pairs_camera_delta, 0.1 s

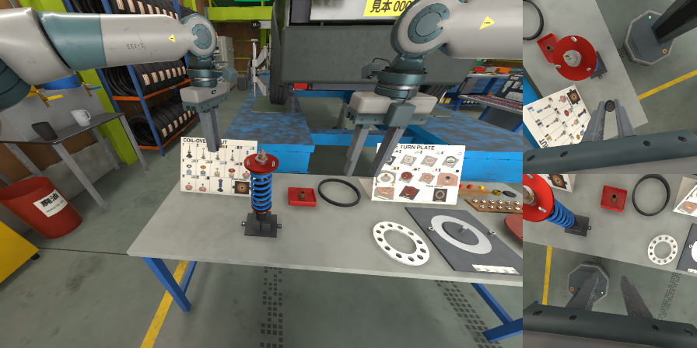R 235 -9 409, 0 81 59, 100 1 -1, 50. L -141 -86 528, 0 81 59, -37 55 -75, 21. Base. Head 0 36. Camera 662, 0 -81 -59

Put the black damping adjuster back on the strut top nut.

R: position x=+0 y=+0 z=+0 rotation rx=+0.0 ry=+0.0 rz=+0.0 | L: position x=+64 y=-21 z=+1 rotation rx=-0.1 ry=+7.3 rz=+5.3 grip=-20 | base forward=+0 left=+0 turn_left=+0.0
